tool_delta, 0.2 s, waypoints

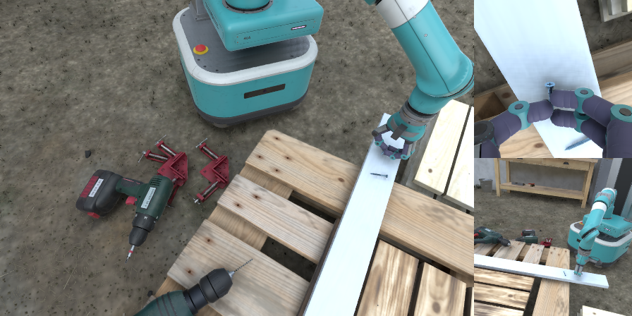R 367 524 367, 0 100 -1, 64 -1 -76, 0, tips 0 -8 108, 10 5 109, -10 4 109. Camera 716, -1 83 56, 100 2 0

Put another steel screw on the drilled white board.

R501502510499500500500t500503498i500497498m500497498
